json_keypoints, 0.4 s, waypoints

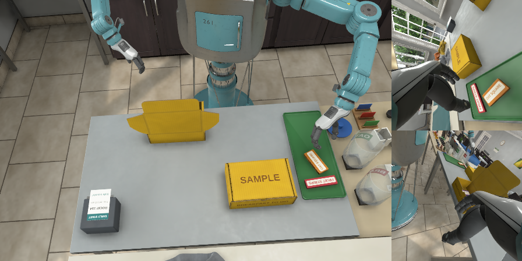R 289 -348 924, -8 5 -100, 50 87 0, 69, tips 15 5 125, 21 89 125, 4 89 125. L 548 464 949, 32 24 -91, -62 78 -1, 58, tips 15 -10 125, 21 -83 126, 4 -83 125. Base. Camera 1199 184 1950, -51 -16 -84, -22 98 -5
{"right": {"points": [298.0, -353.8, 1043.0, 266.5, -387.0, 923.4, 311.3, -309.7, 923.6], "thumb": [15.0, 4.6, 124.7], "index": [20.9, 88.7, 125.4], "middle": [4.1, 89.2, 125.3]}, "left": {"points": [508.7, 435.2, 1058.7, 523.1, 494.9, 948.4, 572.1, 433.7, 949.6], "thumb": [14.6, -9.9, 124.6], "index": [21.5, -83.3, 125.5], "middle": [3.8, -83.3, 125.3]}, "base": [0.0, 0.0, 0.000]}

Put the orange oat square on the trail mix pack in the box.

{"right": {"points": [298.0, -353.7, 1043.1, 266.5, -387.1, 923.5, 311.4, -309.5, 923.7], "thumb": [15.2, 4.3, 124.7], "index": [20.8, 88.9, 125.4], "middle": [4.0, 89.3, 125.3]}, "left": {"points": [512.8, 436.8, 911.6, 527.2, 496.6, 801.2, 576.3, 435.2, 802.4], "thumb": [15.1, -11.4, 124.6], "index": [21.5, -81.9, 125.5], "middle": [3.8, -81.9, 125.3]}, "base": [0.0, -0.2, 0.000]}
